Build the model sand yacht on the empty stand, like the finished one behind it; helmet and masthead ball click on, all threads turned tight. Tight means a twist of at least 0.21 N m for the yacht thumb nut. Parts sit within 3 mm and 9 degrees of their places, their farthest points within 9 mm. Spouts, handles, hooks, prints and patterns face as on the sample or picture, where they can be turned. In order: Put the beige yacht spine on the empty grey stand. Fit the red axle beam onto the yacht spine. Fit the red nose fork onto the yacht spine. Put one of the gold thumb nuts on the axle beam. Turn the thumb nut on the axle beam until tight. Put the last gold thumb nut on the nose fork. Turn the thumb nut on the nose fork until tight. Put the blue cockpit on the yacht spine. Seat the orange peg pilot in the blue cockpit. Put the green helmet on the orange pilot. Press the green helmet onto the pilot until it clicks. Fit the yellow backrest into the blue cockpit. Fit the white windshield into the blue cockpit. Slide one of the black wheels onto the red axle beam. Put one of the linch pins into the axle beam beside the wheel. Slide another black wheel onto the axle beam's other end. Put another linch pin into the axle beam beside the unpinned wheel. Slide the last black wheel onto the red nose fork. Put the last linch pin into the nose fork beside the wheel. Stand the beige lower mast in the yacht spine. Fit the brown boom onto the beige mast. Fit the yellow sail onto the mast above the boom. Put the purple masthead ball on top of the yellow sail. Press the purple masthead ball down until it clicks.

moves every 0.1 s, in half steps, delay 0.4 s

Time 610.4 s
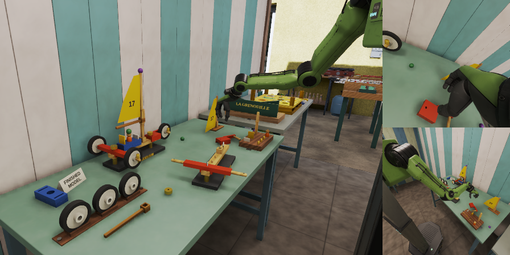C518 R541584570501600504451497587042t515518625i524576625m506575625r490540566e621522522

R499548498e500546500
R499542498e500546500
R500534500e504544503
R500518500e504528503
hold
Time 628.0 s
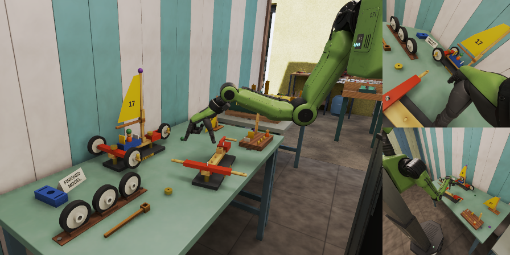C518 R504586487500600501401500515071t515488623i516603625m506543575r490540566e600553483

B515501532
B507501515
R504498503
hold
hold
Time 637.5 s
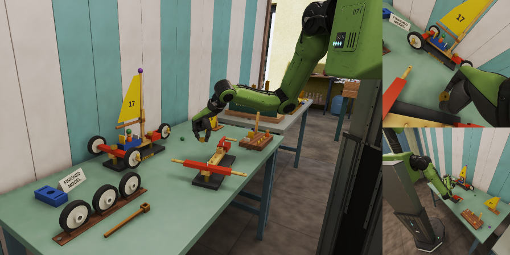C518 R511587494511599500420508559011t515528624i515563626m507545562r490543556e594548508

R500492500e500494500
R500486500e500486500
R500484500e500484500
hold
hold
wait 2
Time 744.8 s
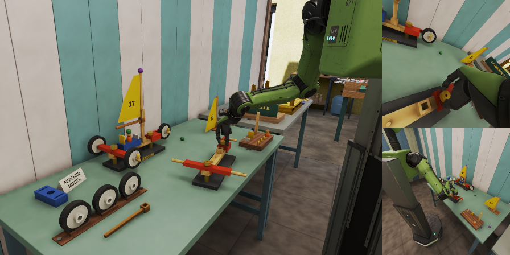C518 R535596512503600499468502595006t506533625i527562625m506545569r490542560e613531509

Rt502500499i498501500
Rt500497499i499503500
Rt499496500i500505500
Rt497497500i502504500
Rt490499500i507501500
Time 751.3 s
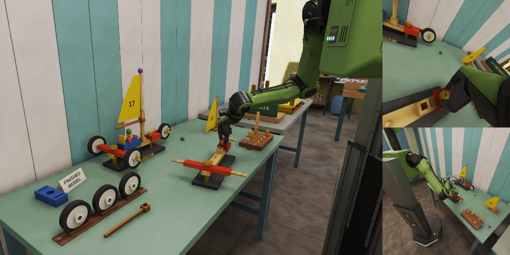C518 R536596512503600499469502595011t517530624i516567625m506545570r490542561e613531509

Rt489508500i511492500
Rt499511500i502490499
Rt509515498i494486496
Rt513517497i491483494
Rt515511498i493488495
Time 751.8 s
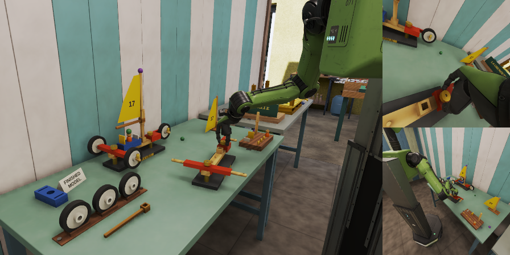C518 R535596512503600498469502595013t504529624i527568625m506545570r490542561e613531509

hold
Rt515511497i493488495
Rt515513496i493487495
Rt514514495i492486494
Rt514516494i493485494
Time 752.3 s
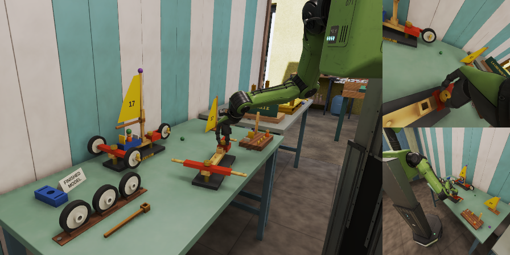C518 R536596512503600498469502595001t503537624i529561625m506545570r490542561e613531509

Rt513517493i494484494
Rt512519493
hold
Rt503499499i498501500
Rt501496499i498504500
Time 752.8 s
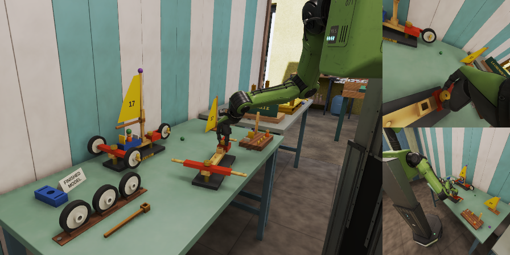C518 R535596512503600498468502595009t509532625i521566625m506545570r490542561e613531509

Ri498504500
Rt495497500i504503500
Rt489501500i511499500
Rt484505500i516495500
Rt485508500i513492500
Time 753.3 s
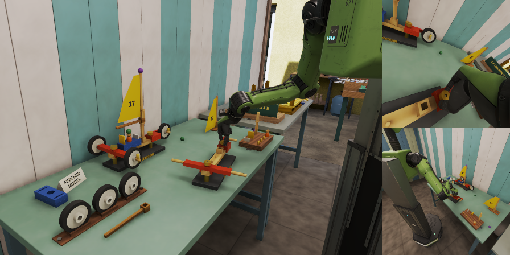C518 R536596512503600499469502595012t517529624i515568625m506545570r490542561e613531509

Rt494510500i505491499
Rt505514499i496487497
Rt513517498i492484495
Rt516511499i493487496
Rt515511498
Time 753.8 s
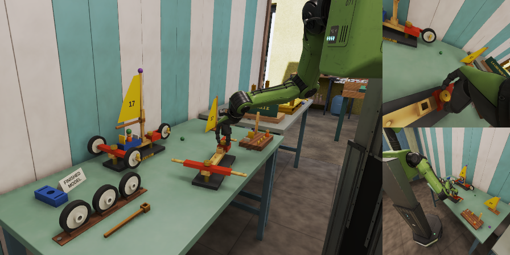C518 R536596512503600498469502595011t501530624i530567625m506545570r490542561e613531509

Rt515512497i493487495
Rt514513496i492487494
Rt514514495i492486494
Rt514516494i493485494
Rt513518493i495484494
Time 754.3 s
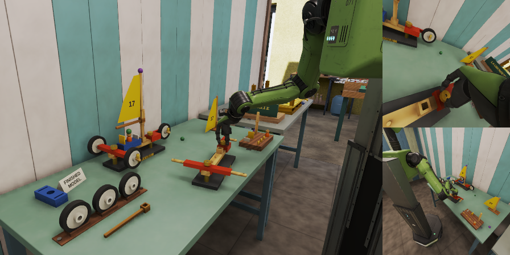C518 R536596512503600499469502595003t503535625i529562625m506545570r490542561e613531509

Ri496483494
Rt509520493
Rt502500499i497501500
Rt500497499i498503500
Rt500495499i499505500
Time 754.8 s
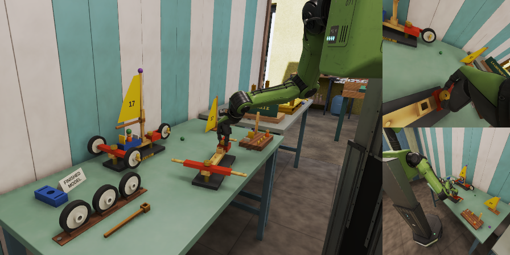C518 R536596512503600499469502595010t513531625i520566625m506545570r490542561e613531509

Rt497497500i501503500
Rt491499500i508501500
Rt485504500i514496500
Rt484507500i515493500
Rt491509500i509492499
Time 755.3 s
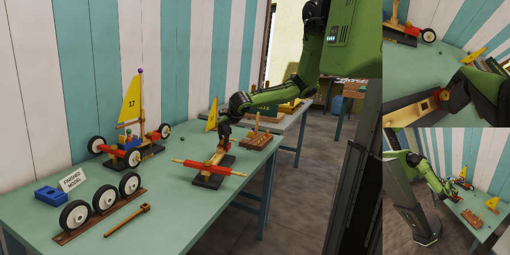C518 R536596512503600499469502595014t517528624i515569625m506545570r490542561e613531509

Rt501512499i500489498
Rt510516498i493485496
Rt513516497i491484495
Rt514511499i493488496
Rt515511498
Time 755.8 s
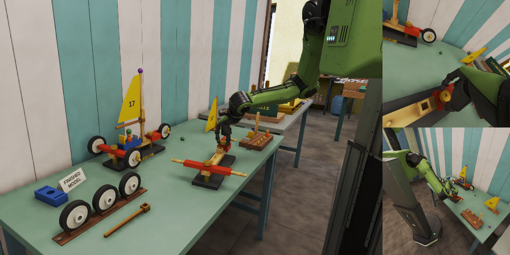C518 R535596512503600498469502595008t500532624i531565625m506545570r490542561e613531509

Rt515512497i494488495
Rt514513495i493487494
Rt514515494i493486494
Rt514516494i494485494
Rt512518493i495484494
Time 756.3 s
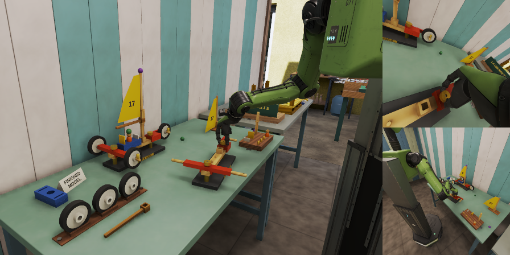C518 R535596512503600499468502595003t504535625i528561625m506545570r490542561e613531509

Rt511519493
hold
Rt501498499i498502500
Rt500495499i498505500
Rt499495500i499505500
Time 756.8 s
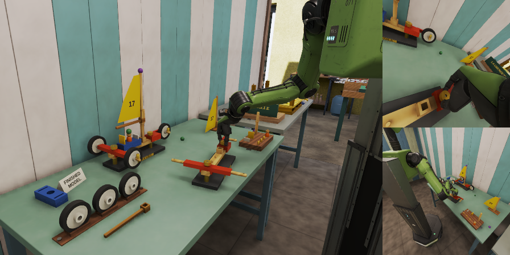C518 R536596512503600499469502595009t513531625i519566625m506545570r490542561e613531509

Rt494497500i505503500
Rt487502500i512498500
Rt484506500i516494500
Rt487509500i512492500
Rt497510500i504491499
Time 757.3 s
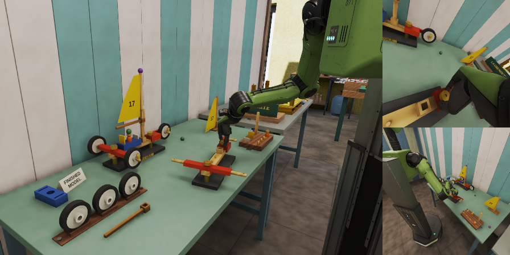C518 R536596512503600499469502595016t517527624i514570625m506545570r490542561e613531509

Rt507514499i495486497
Rt513517497i491483495
Rt515511498i493487495
hold
Rt515511497i494487495
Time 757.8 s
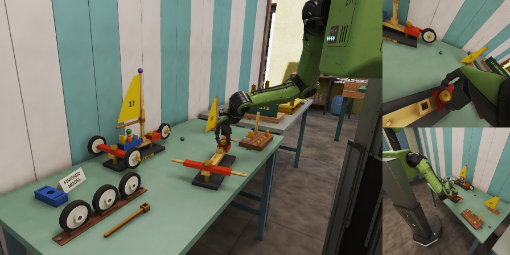C518 R535596512503600498469502595008t499532624i531565625m506545570r490542561e613531509

Rt515513496i493487494
Rt515514495i492486494
Rt515515494i493485494
Rt514517493i494484494
Ri496483494
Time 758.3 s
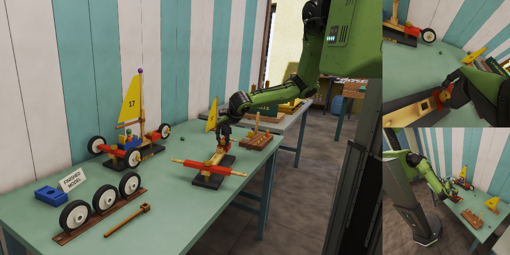C518 R536596512503600498469502595003t504535625i528562625m506545570r490542561e613531509

Rt511520493i497482494
Rt504500500i496501500
Rt503497500i498504500
Rt501496500i499505500
Rt497497499i503503499
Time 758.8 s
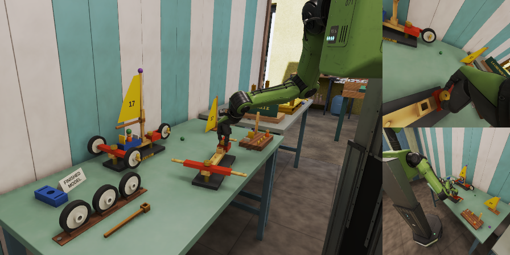C518 R536596512503600499468502595010t512530624i519566625m506545570r490542561e613531509

Rt489500500i509500500
Rt484505500i515495500
Rt484508500i514492500
Rt493509499i508491499
Rt504513499i498488498
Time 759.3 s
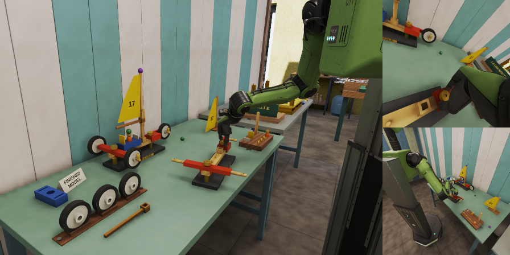C518 R536596512503600499469502595016t517527625i514571625m506545570r490542561e613531509

Rt512516498i492484496
Rt513516497i491484495
Rt515511498i493488495
Rt515512497
Rt516513496i494488494
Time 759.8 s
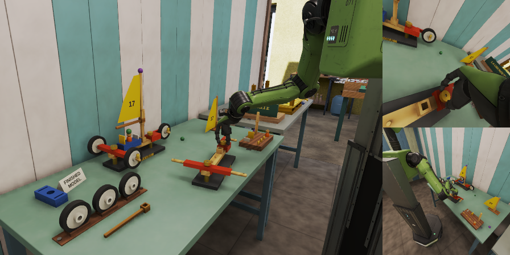C518 R536596512503600498469502595003t500536624i531561624m506545570r490542561e613531509

Rt515514495i493487494
Rt514516494i493486494
Ri493484494
Rt511519493i495483494
hold
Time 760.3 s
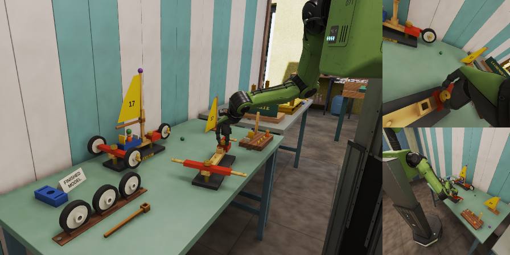C518 R535596512503600498468502595005t506533625i527562625m506545570r490542561e613531509

Rt507520493
Rt500498499i498503500
Rt499495499i498505500
Rt497495499i500505500
Rt492498500i507502500
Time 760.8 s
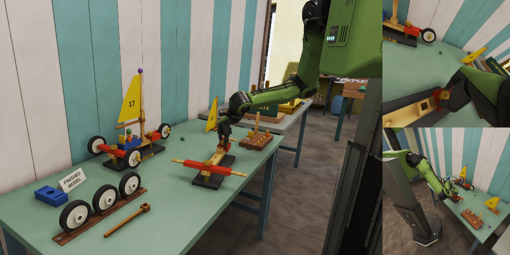C518 R536596512503600499469502595010t517531625i516566625m506545570r490542561e613531509

Rt485502500i513498500
Rt483507500i515493500
Rt488509500i510492500
Rt500511500i502490499
Rt509515498i494486496
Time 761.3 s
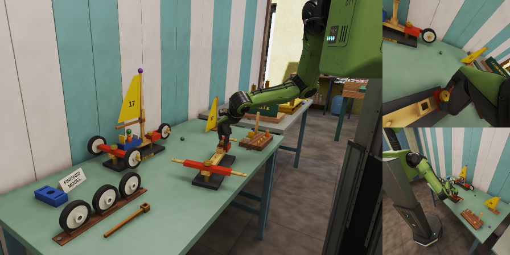C518 R535596512503600499469502595017t515526624i517571625m506545570r490542561e613531509

Rt514517497i492483494
Rt515510499i494488496
Rt515510498i494488496
Rt515511497i493488495
Rt514512495i492487494
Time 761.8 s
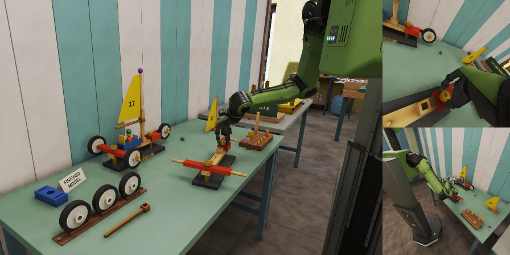C518 R536596512503600498469502595001t501537624i530560624m506545570r490542561e613531509

Rt514514495i492486494
Rt514516494i493485494
Ri495484494
Rt511519493i496483494
Rt510519493
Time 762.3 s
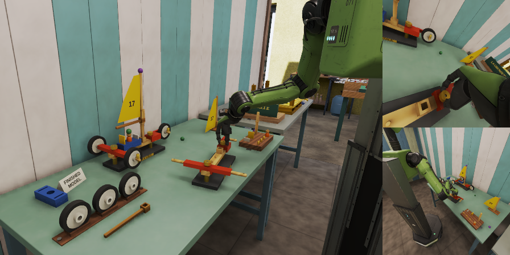C518 R536596512503600498469502595005t506534625i526563625m506545570r490542561e613531509

Rt503499499i497502500
Rt501496499i499505500
Rt500496500
Rt495497500i504503500
Rt489500500i511499500
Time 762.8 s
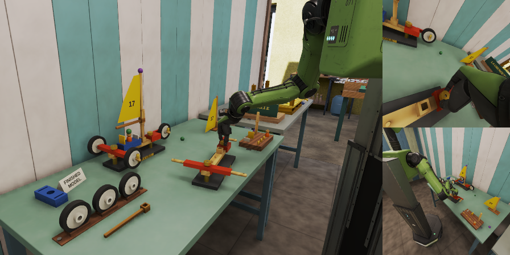C518 R536596512503600499468502595010t516531625i515566625m506545570r490542561e613531509

Rt484505500i516495500
Rt486508500i514493500
Rt494510500i505491499
Rt505514498i496487497
Rt513517497i492483495
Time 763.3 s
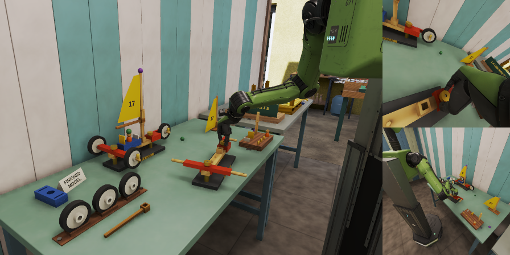C518 R535596512503600498469502595017t512526624i519571625m506545570r490542561e613531509

Rt516511498i493487496
hold
Ri492487495
Rt514513496
Rt514514495i492486494
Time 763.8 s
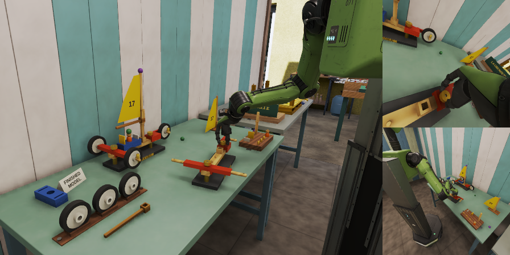C518 R536596512503600498469502595001t501537624i530561624m506545570r490542561e613531509

Rt515516494
Rt515517494i494484494
Ri495483494
Rt512520493
Rt505500499i496500499
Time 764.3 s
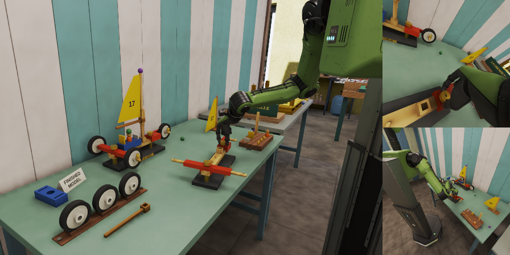C518 R535596512502600499468502595006t505533624i525564625m506545570r490542561e613531509

Rt502498499i499503500
Rt500496499i500504500
Rt497497500i502503500
Rt491499500i508501500
Rt485503500i514497500
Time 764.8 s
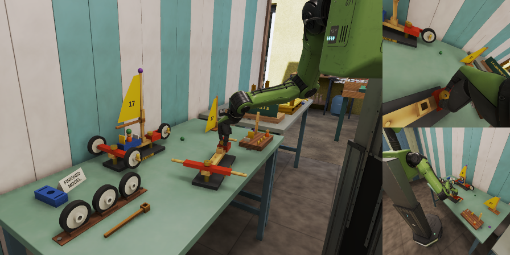C518 R536596512503600499469502595011t518530625i515567625m506545570r490542561e613531509

Rt484507500i515493500
Rt491509500i509492499
Rt501512499i499489498
Rt511516498i493485496
Rt513517497i491483495
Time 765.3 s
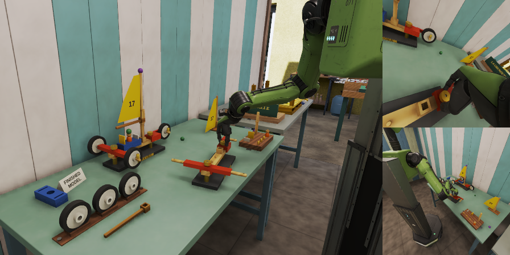C518 R535596512503600498469502595016t509527624i523570625m506545570r490542561e613531509

Rt515511498i494488496
Ri494488496
Rt515512497i494488495
Rt514513495i493487494
Rt514515494i493486493
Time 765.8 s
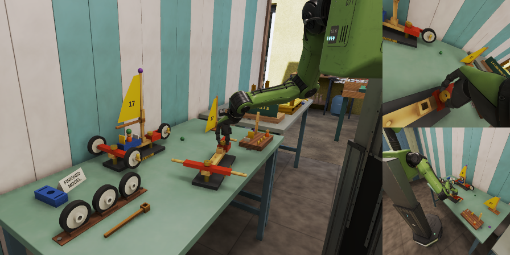C518 R536596512503600498469502595001t502537624i529560625m506545570r490542561e613531509

Rt513516494i493485494
Rt512518493
Rt511519493i496483494
hold
Rt503515495i500486496
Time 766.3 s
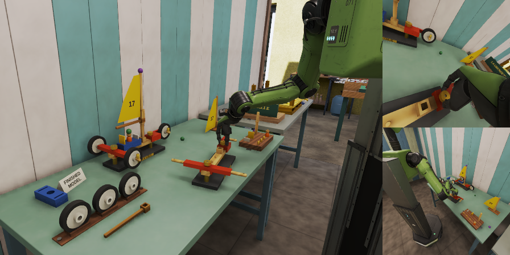C518 R536596512503600499468502595007t508532625i524564625m506545570r490542561e613531509

Rt500504498i500497499
Rt500495499i499505500
Ri499505500
Rt500496500i500504500
Rt499498500
